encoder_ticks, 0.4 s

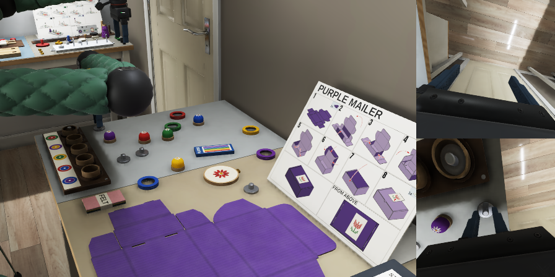R joints 89 25 -97 117 -95 84 -88, 602 58 29, 0 0 -100, 0 100 0, 29. L joints 99 58 -89 95 95 -98 37, 810 416 232, 0 0 -100, 0 100 0, 110. Torso joints 550. Base. Camera 321 -1417 647, 39 81 -43, 90 -44 -1
3056,2337,941,3383,962,2999,1048,29,3177,2709,1039,3127,3132,929,2471,110,550,0,0,2048

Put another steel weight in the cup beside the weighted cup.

3056,2336,941,3382,963,3000,1048,0,3177,2708,1039,3126,3132,929,2471,110,550,0,0,2048
